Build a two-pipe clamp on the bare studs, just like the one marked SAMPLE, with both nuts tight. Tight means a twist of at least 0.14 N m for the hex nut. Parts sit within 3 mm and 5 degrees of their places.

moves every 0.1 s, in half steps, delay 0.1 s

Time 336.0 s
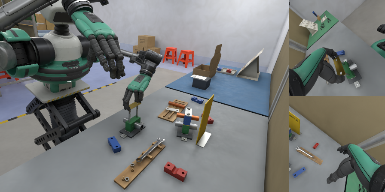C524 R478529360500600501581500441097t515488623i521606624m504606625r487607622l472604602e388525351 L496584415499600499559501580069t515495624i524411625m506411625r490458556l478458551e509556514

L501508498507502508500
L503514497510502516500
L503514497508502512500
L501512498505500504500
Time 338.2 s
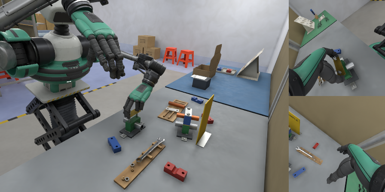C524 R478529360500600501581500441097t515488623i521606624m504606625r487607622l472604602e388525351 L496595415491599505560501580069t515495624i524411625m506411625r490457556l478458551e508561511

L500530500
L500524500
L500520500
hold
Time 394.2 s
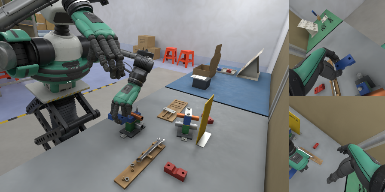C524 R478529360500600501581501441097t515488623i521606624m504606625r487607622l472604602e388525351 L487584391501600499546500589024t515474624i523434625m507434625r490459557l479460552e509549494

L525476562501410503500
L524476564501410503500r499499499l500499499
L526476564502410501500
L527476563502410501500
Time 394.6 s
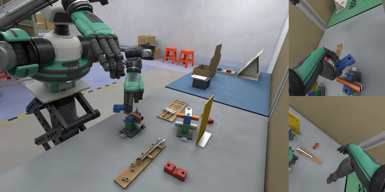C524 R478529360500600501581501441097t515488623i521606624m504606625r487607622l472604602e388525351 L493579405500600499481501598024t515474624i523434625m507434625r490458556l478458551e511543512

L527478561502410501500
L524484555502412501500e500478504
L521494547502420501500e500482489
L514518533503448499500e501500494
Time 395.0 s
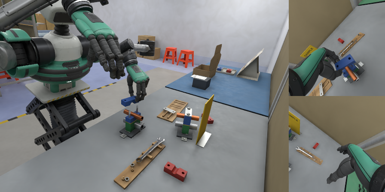C524 R478529360500600501581500441097t515488623i521606624m504606625r487607622l472604602e388525351 L498576417500600498426501567024t515474624i523434625m507434625r490458556l478458551e511539515

L509536519503478499500e499512502
L504528511
hold
hold
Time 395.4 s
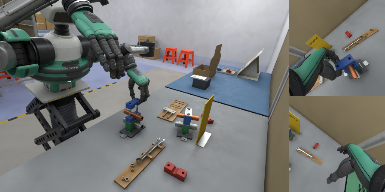C524 R478529360500600501581501441097t515488623i521606624m504606625r487607622l472604602e388525351 L500581420500600499419501559024t515474624i523434625m507434625r490458556l478458551e511541516

hold
L499508497503502499500
L501516498503504499500
L501516498
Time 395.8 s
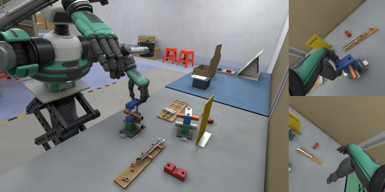C524 R478529360500600501581500441097t515488623i521606624m504606625r487607622l472604602e388525351 L500583420501600500420500560024t515474624i523434625m507434625r490458556l478458551e511541515

L500512500
L500510500
L500508500t502476492i499512497r500499500
L500504500
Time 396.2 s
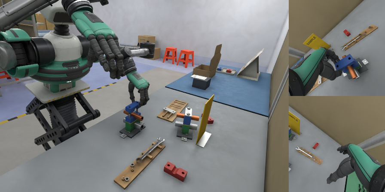C524 R478529360500600501581500441097t515488623i521606624m504606625r487607622l472604602e388525351 L500585420501600500420500561024t515474624i523434625m507434625r490458556l478458551e511543515

hold
hold
L499508502
L499514502
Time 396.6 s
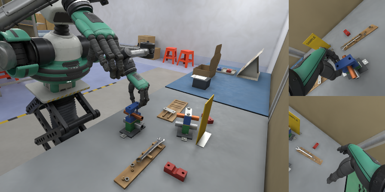C524 R478529360500600501581500441097t515488623i521606624m504606625r487607622l472604602e388525351 L500586420501600500420500561024t515474624i524434625m507434625r490457556l478458551e511543515

L500518500
L500516500
L498510499
hold
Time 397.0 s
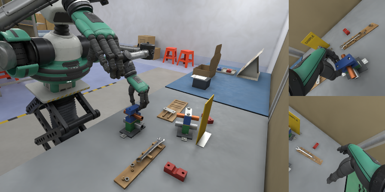C524 R478529360500600501581500441097t515488623i521606624m504606625r487607622l472604602e388525351 L500589420501600500420501560024t515474624i524434625m507434625r490457556l478458551e511544516

L498504499
hold
L498502499501502498500
L496498498508500493500
L495492496513498486500
L497492497509498489500
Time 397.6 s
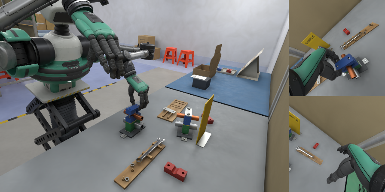C524 R478529360500600501581500441097t515488623i521606624m504606625r487607622l472604602e388525351 L500588420504600503420501560024t515473624i524434625m507434626r490457556l478458551e511543512

hold
hold
L500498500
hold
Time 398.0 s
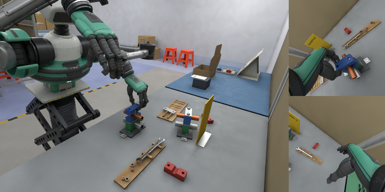C524 R478529360500600501581500441097t515488623i521606624m504606625r487607622l472604602e388525351 L500588420508600506420503560024t515474624i524434625m507434626r490457556l478458551e511543511

L500500500501498498500t504476492m499513494
L499500502502496495500
L498502499
hold
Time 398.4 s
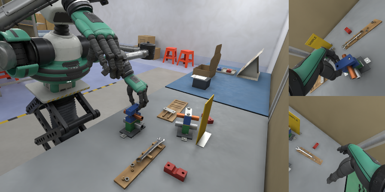C524 R478529360500600501581500441097t515488623i521606624m504606625r487607622l472604602e388525351 L500588420510599507419504559024t515474624i524434625m506434625r490457556l478458551e511543509

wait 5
L500500500
hold
L500502500
L500506500
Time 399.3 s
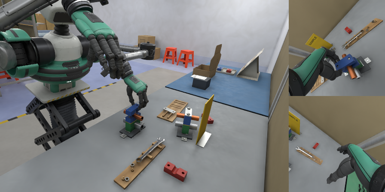C524 R478529360500600501581500441097t515488623i521606624m504606625r487607622l472604602e388525351 L500588420510599507419504559024t515474624i524435625m506434625r490457556l478458551e511543509

L500508500
L498506499
hold
L500500500502500501500
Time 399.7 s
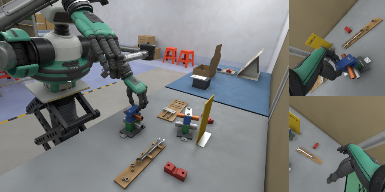C524 R478529360500600501581500441097t515488623i521606624m504606625r487607622l472604602e388525351 L500589420510599507419504559024t515474624i524435625m506434625r490457556l478458551e511544509

hold
hold
L498508499503500497500
L498514499505500494500e501496487
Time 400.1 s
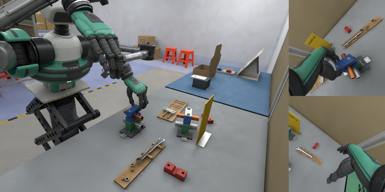C524 R478529360500600501581500441097t515488623i521606624m504606625r487607622l472604602e388525351 L500590420509599508419503559024t515474624i524435625m506434625r490457556l478458551e511544509

L500516500501500498500
L500512500497500503500
L500508500
hold
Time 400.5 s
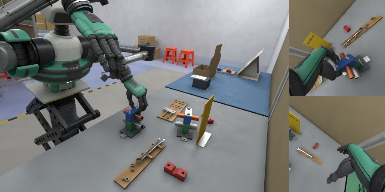C524 R478529360500600501581500441097t515488623i521606624m504606625r487607622l472604602e388525351 L500593420510599508419503559024t515474624i524435625m506434625r490457556l478458551e511544509

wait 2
Lt502488497i499506498m500506497
Lt501500500i500500501m500501500
Lt500501500i500499500m500499500
Lt500501500i500498500m500498500
Lt500501500m500498500
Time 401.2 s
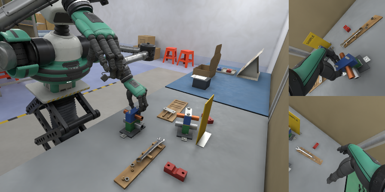C524 R478529360500600501581500441097t515488623i521606624m504606625r487607622l472604602e388525351 L500593420510599508419503559028t515476624i524433626m507433626r490457556l478458551e511544509

Lt500502500i500497500m500497500
Lt500508500i500492500m500492500r500501504l500501503
L500498500t500512500i500487500m500487500
Lt500515500i500484500m500484500r500502507l501502506
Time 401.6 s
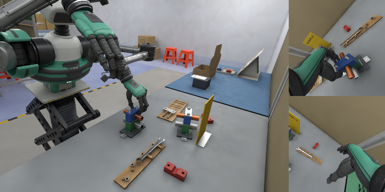C524 R478529360500600501581500441097t515488623i521606624m504606625r487607622l472604602e388525351 L500593419510599508419503559044t515483624i524424626m507424626r490458559l478459553e511544509

Lt500517500i500483500m500483500l501501503
Lt500516500i500484500m500484500r500499503l500500503
Lr500500502l500500502
Lr500500502
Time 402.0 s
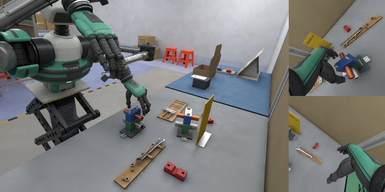C524 R478529360500600501581500441097t515488623i521606624m504606625r487607622l472604602e388525351 L500593419510599508419503559084t515503624i524404626m507404626r490459564l478460557e511544509

Lt500501500
Lr500501501l501500501
hold
L507492508
L520482518499502502500l500501501
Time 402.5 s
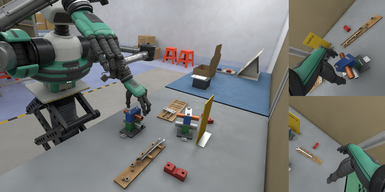C524 R478529360500600501581500441097t515488623i521606624m504606625r487607622l472604602e388525351 L500592420510599508419503559086t515504624i524403626m507403626r490460566l479460559e511544509

L543486537498504504500
L568504557496506505500
L584518571495508506500e480498612
L589520575495510506500
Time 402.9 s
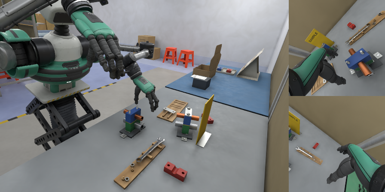C524 R478529360500600501581500441097t515488623i521606624m504606625r487607622l472604602e388525351 L514593431507600506422502562086t515504624i524403626m507403626r490460566l478461560e509543528

L589520575496508505500
L589522575496508505500
L590520573496508505500
L590520573496508505500
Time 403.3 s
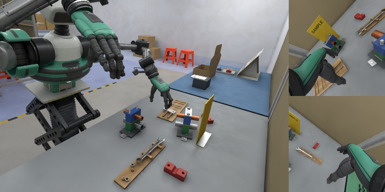C524 R478529360500600501581500441097t515488623i521606624m504606625r487607622l472604602e388525351 L533597447503600502426501567086t515504624i524403626m507403626r490460566l478461560e501543548

L575522562496508505500
L553526544
L529522524499502502500
L511510509
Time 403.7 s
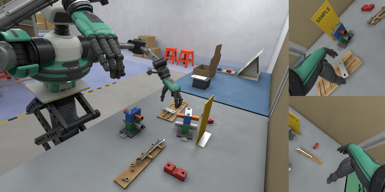C524 R478529360500600501581500441097t515488623i521606624m504606625r487607622l472604602e388525351 L545602457501600500429501570086t515504624i524403626m507403626r490460566l478461560e497543553

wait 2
L498500499
hold
L498500499
L498500499
hold
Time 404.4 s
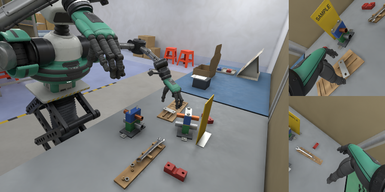C524 R478529360500600501581500441097t515488623i521606624m504606625r487607622l472604602e388525351 L546603457501600500429501570086t515504624i524403626m507403626r490460566l478461560e497543554

hold
L500520500498500499500
L501542503
L501546503
L500538500
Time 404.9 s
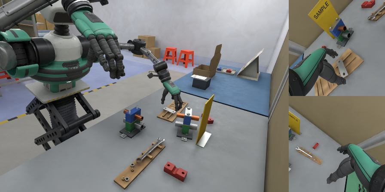C524 R478529360500600501581500441097t515488623i521606624m504606625r487607622l472604602e388525351 L546607457501600499429501570086t515504624i524403626m507403626r490460566l478461560e497545553

L500522500
L500506500500502500500
hold
hold
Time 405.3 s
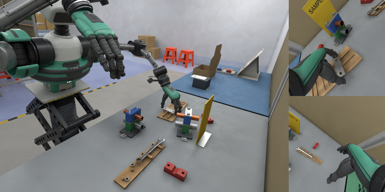C524 R478529360500600501581500441097t515488623i521606624m504606625r487607622l472604602e388525351 L546613457501600499429501571086t515504624i524403626m507403626r490460566l478461560e497546553

hold
hold
hold
L501498503
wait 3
Lt500495500i500503500m500504500
hold
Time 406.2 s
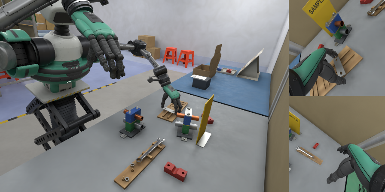C524 R478529360500600501581500441097t515488623i521606624m504606625r487607622l472604602e388525351 L546612458501600499429501571086t515504624i524403626m507403626r490460566l478461560e497546553

Lt500496500i500503500m500504500
Lt500496500i500503500m500504500
Lt500496500i500503500m500505500
Lt500496500i500503500m500505500
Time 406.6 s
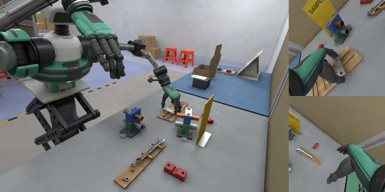C524 R478529360500600501581500441097t515488623i521606624m504606625r487607622l472604602e388525351 L546612458501600499429501571076t515498625i524407626m507408626r490460566l478461560e497546553

Lt500499500i500503500m500500499
Lt500501500i500503500
Lt499500500i500498500m499500500
Lt500492500i499501500m500504500l500500499
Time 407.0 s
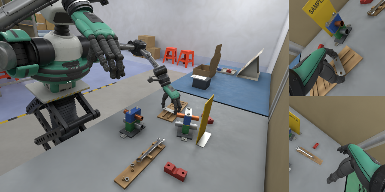C524 R478529360500600501581500441097t515488623i521606624m504606625r487607622l472604602e388525351 L546612458501600499429501571073t515498624i524410626m507409625r490460566l478461560e497546553

Lt501485500i499505500m500507500r500500497l501500497
Lt501481499i499508500m500510499
L495488496500502500500r500500497l501499497e502488501
L489470491500508500500t500482499i500509500m500511499r500500497l501499497e499488502
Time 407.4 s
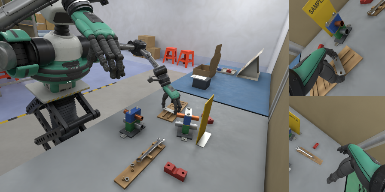C524 R478529360500600501581500441097t515488623i521606624m504606625r487607622l472604602e388525351 L546612458501600499430501571069t515494624i523410626m506410625r490460563l479461557e498545553

L473454477500522500500e500492500
L448448459500542500500r500500497l500500498e505490494
L432446443500556500500r500499497l500500498e512494483
L427442434499562502500e519492473
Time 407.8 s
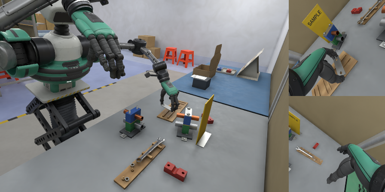C524 R478529360500600501581501441097t515488623i521606624m504606625r487607622l472604602e388525351 L538603451501600499447501585069t515495624i524411626m507411625r490460560l479460554e499543551

L423442432499564502500t501482499r500499498l500499498
L422442434500564500500
L425440433500562500500
L425442433499562502500r500499499l500499499
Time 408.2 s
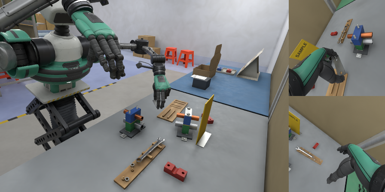C524 R478529360500600501581500441097t515488623i521606624m504606625r487607622l472604602e388526351 L521590436501600499492501600069t515495624i524411625m507411625r490459557l479459552e504542542

L422442434499564502500
L422442434499566502500e526486413
L428458437499562502500r499499499
L437486445500554500500
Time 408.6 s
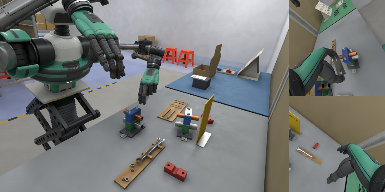C524 R478529360500600501581500441097t515488623i521606624m504606625r487607622l472604602e388525351 L505578422500600499540501592069t515495624i524411625m507411625r490458557l478458551e510540524

L456518462500538500500
L478540481
L494540495
L499518502500500500500
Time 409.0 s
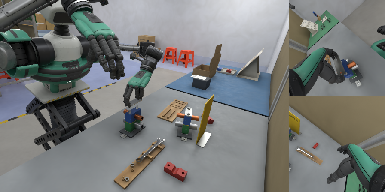C524 R478529359500600501581501441097t515488623i521606624m504606625r487607622l472604602e388525351 L496583415500600499559501580069t515495624i524411625m507411625r490458556l478458551e511543516

L499502502
hold
hold
L503508499508500510500
